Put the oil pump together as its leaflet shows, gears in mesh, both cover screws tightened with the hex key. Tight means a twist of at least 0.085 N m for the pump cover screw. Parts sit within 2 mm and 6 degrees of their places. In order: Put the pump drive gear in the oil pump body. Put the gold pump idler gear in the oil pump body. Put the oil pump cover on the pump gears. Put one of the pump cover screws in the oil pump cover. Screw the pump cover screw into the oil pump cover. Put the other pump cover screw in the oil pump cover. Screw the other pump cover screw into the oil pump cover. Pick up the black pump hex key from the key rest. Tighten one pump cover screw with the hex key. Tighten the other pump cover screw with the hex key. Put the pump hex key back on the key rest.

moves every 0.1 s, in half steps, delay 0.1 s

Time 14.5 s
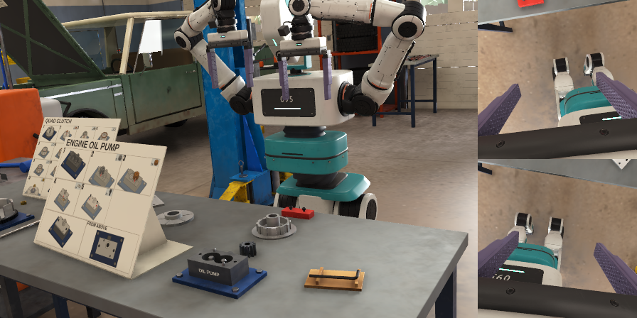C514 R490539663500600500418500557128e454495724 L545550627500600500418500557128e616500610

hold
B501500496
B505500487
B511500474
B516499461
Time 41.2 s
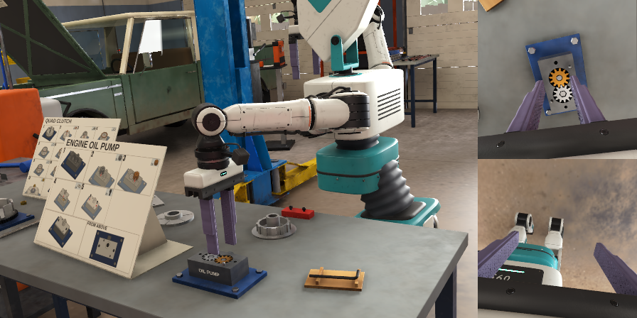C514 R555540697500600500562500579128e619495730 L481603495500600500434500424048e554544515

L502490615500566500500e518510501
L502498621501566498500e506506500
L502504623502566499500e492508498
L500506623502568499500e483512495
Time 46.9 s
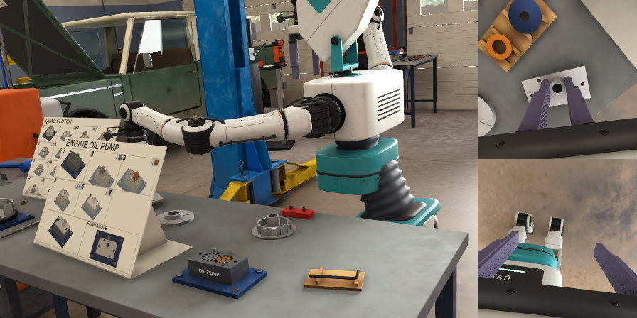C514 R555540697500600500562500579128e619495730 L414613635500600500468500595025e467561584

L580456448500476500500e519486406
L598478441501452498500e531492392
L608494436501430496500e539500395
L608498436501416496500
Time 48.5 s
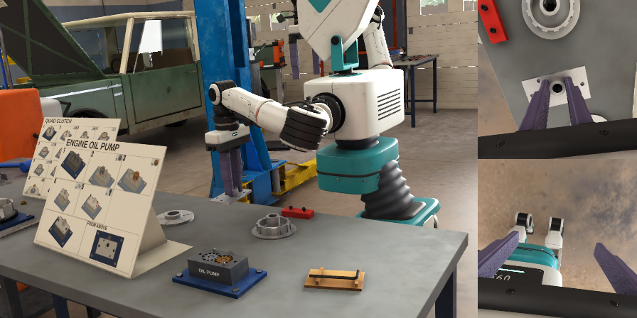C514 R555540697500600500562500579128e619495730 L487601572500600501444501417025e533549514

L494498377498412499500
L490500376498410499500e565490506
L489500378498410501500e546494507
L487500378498412501500
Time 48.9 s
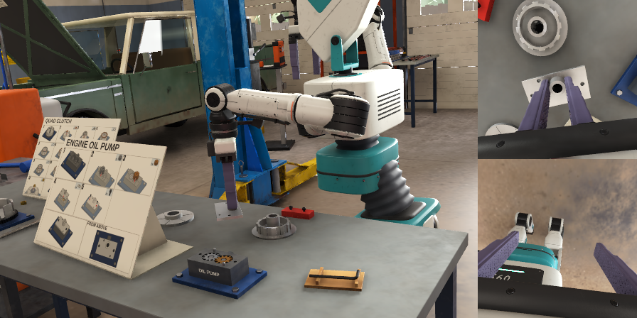C514 R555540697500600500562500579128e619495730 L486601545501600501509501400025e554546514

L486500377498412499500
L486502375498416499500
L488502376498446501500e490496499
L488502382498478501500e483508495
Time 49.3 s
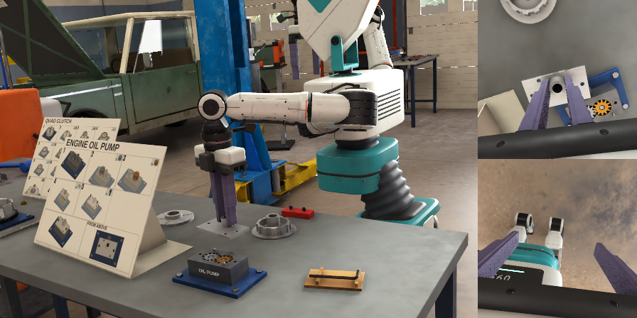C514 R555540697500600500562500579128e619495730 L483601517501600501569501428025e557542516

L489506409
L492510441
L494506471
L496502491
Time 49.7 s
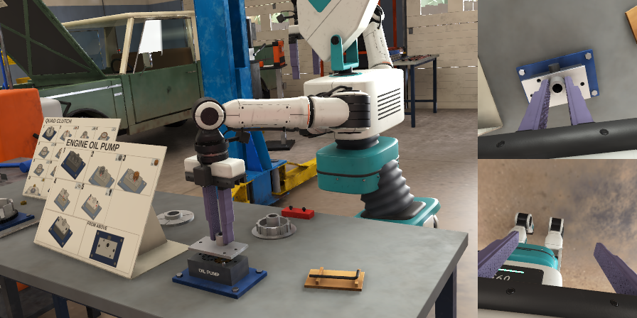C514 R555540697500600500562500579128e619494730 L481603497500600501576501435025e554544515

hold
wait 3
L499498502
hold
hold
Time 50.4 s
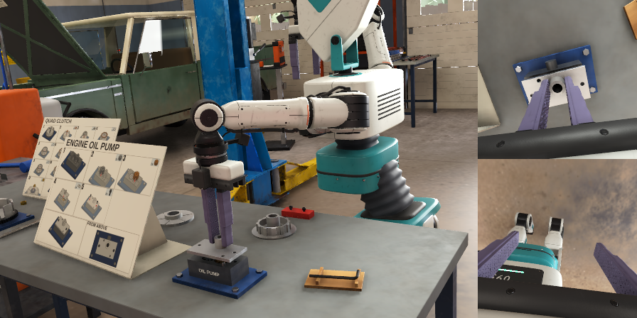C514 R555540697500600500562500579128e619494730 L481603496500600500576500435025e553544515

hold
L499500502
L499502502498500501500
L499504502
L500506500
L500508500
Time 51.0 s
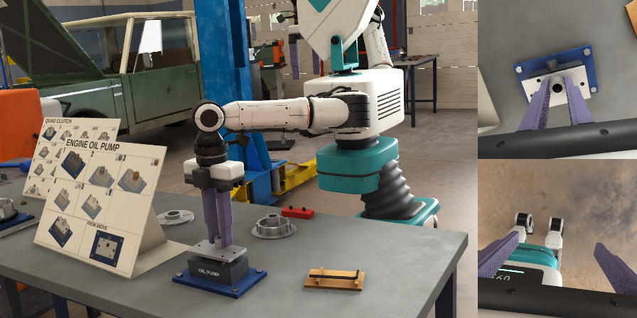C514 R555540697500600500562500579128e619494730 L481604497499600499576500434025e554544515

L500510500
L500510500
L500508500
L500508500500500500515
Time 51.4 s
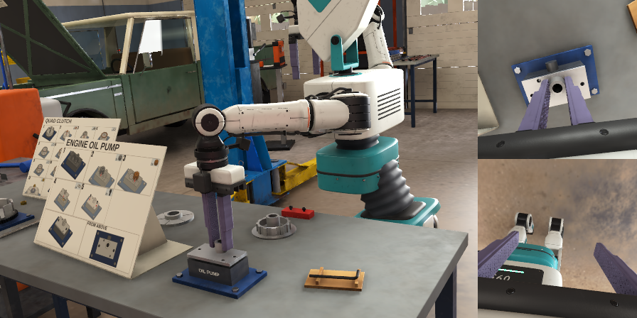C514 R555540697500600500562500579128e619494730 L481606497499600499576500435025e554544515

hold
hold
hold
hold
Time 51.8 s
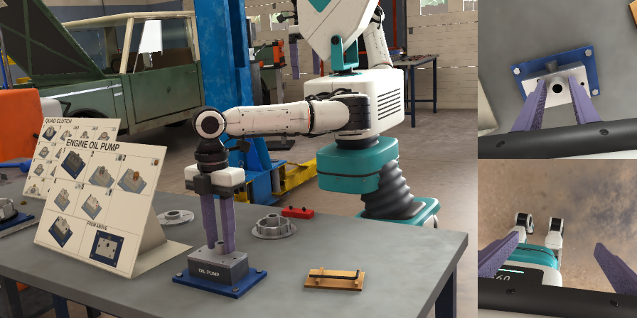C514 R555540697500600500562500579128e619494730 L481607497499600499576500435040e554545515

hold
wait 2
L500472500
L500444506500500500490
L495432540e493478504
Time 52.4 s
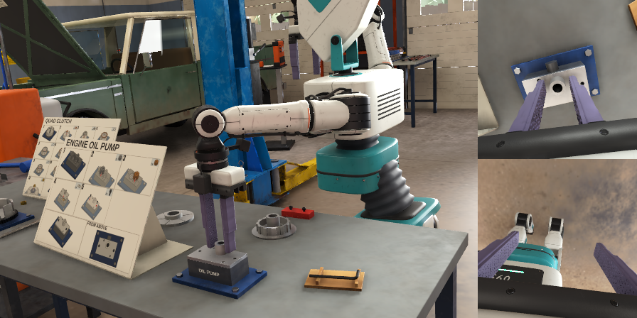C514 R555540697500600500562500579128e619494730 L481604497499600499576500435040e554544515

L488432576500498500500e493480504
L483444601500496500500
L483458616501496498500
L481466622502496499500
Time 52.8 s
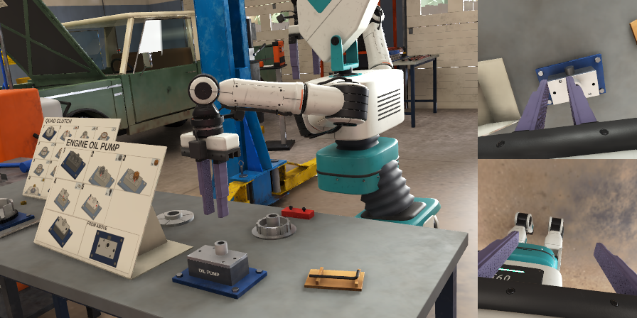C514 R555540697500600500562500579128e619495730 L478589515499600499577500436030e551537516

L481468624502494499500
L483470624502494499500e451484503
L483472624502494499500e443486504
L485474625502494501500e442472512
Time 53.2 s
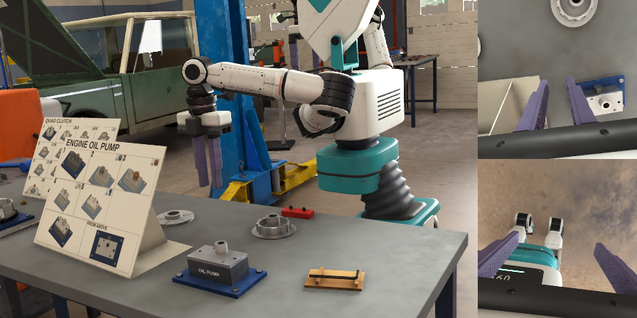C514 R555540697500600500562500579128e619495730 L475583538500600498579499439030e545533517

L491478626502494501500e445452524
L498480629504494499500e443458525
L506486629504494499500
L518498626504494499500
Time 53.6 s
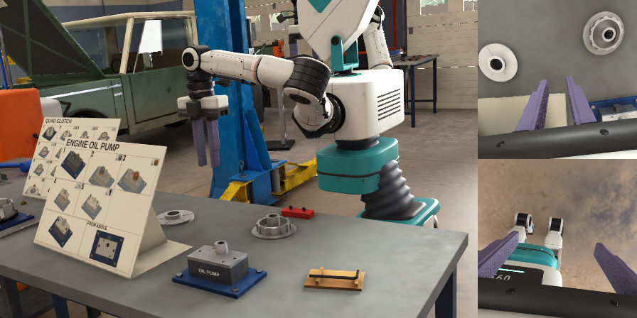C514 R555540697500600500562500579128e619495730 L474577569500600498582499443030e528523523

L525510622504494499500
L529532617504494501500
L527552608e436482540
L521554585504496499500e441490537
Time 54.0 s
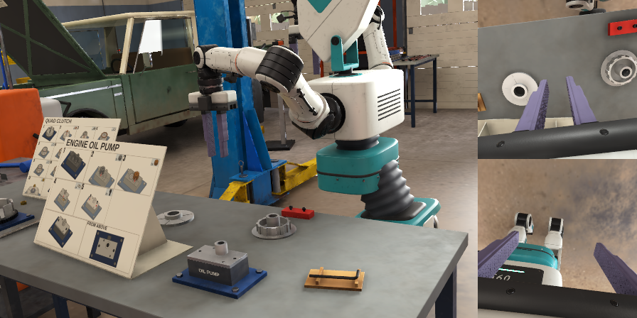C514 R555540697500600500562500579128e619495730 L480581595499600498585500447030e515517532

L514542560e461492528
L507522533504498499500e479496515
hold
hold
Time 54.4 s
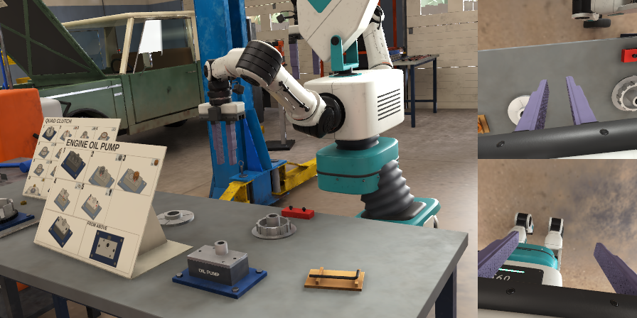C514 R555540697500600500562500579128e619495730 L482588605500600499585499448030e509515536

hold
B497500504
B486500517
B471499534
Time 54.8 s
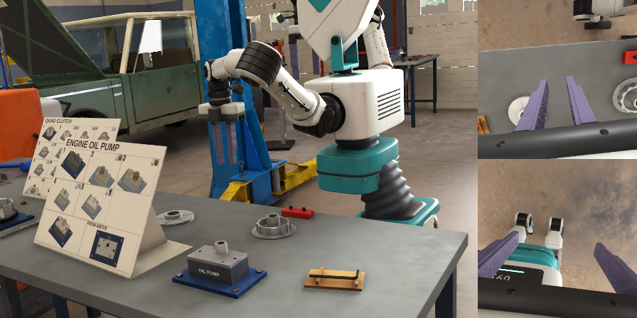C514 R555540697500600500561500579128e619495730 L483588605500600500586500448030e510516535

L504500495 B457498549
R504498495 B448497559
B444497563
L502498499 B445497563
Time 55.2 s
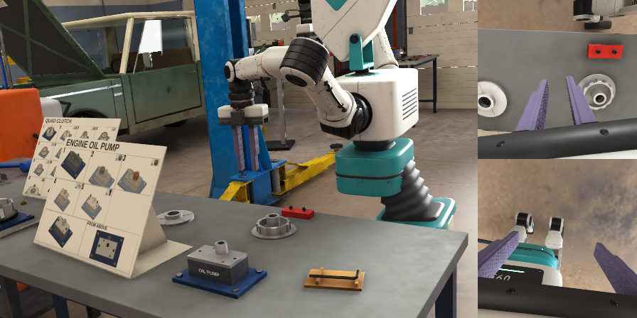C514 R560540682500600500550500587128e619495723 L501589580500600500592500461030e538516515

B451497557
L499500502 B461498546
B475499530
B490500513
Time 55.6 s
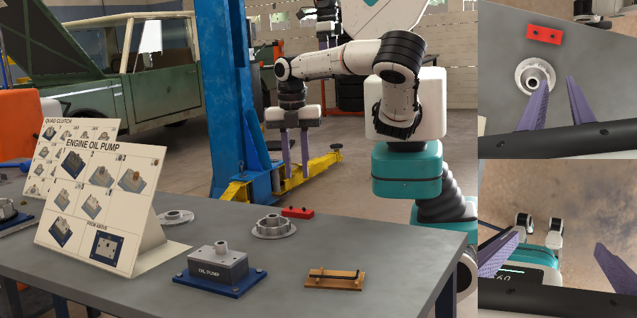C514 R571539663500600500534500594128e620494715 L531588553499600501597501477030e578516495

R497502503 L495502503
hold
hold
hold
